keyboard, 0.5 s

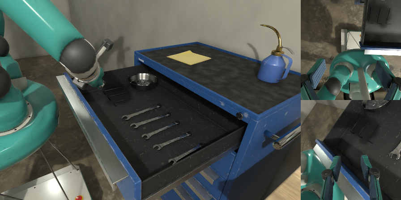R -177 264 559, -14 61 78, 86 46 -20, 42. L -324 43 860, 0 100 0, 55 0 -84, 96. Camera 431, 2 51 86, 100 -3 0

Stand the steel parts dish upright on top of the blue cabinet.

R> d9 f15 w82 k11 q12 l14
